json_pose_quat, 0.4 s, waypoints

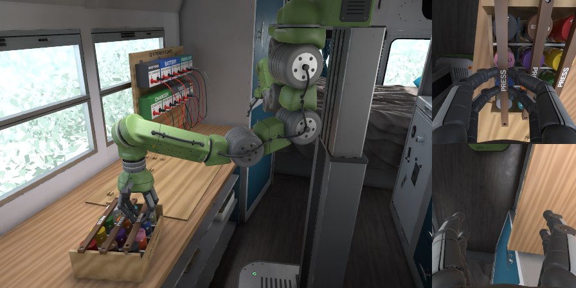R 150 -594 170, 0 0 -100, 100 2 0, 126, tips 18 -74 147, 18 74 147, -18 74 147, -18 -74 147. L 485 359 124, 0 0 -100, 100 5 0, 11, tips 19 11 146, 18 -15 147, -18 -13 147, -18 13 146. Base. Camera 169 1059 634, 13 -92 -37, -99 -14 0
{"right": {"position": [0.150, -0.594, 0.170], "rotation": [0.002, -0.699, -0.715, -0.001], "gripper": 0.126, "thumb": [0.018, -0.074, 0.147], "index": [0.018, 0.074, 0.147], "middle": [-0.018, 0.074, 0.147], "ring": [-0.018, -0.074, 0.147]}, "left": {"position": [0.485, 0.359, 0.124], "rotation": [0.001, -0.689, -0.725, 0.000], "gripper": 0.011, "thumb": [0.019, 0.011, 0.146], "index": [0.018, -0.015, 0.147], "middle": [-0.018, -0.013, 0.147], "ring": [-0.018, 0.013, 0.146]}, "base": [0.000, 0.000, 0.000]}

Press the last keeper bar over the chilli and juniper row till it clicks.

{"left": {"position": [0.486, 0.358, 0.123], "rotation": [0.001, -0.702, -0.712, 0.000], "gripper": 0.000, "thumb": [0.018, -0.001, 0.141], "index": [0.018, 0.002, 0.139], "middle": [-0.018, 0.005, 0.139], "ring": [-0.018, -0.003, 0.139]}}
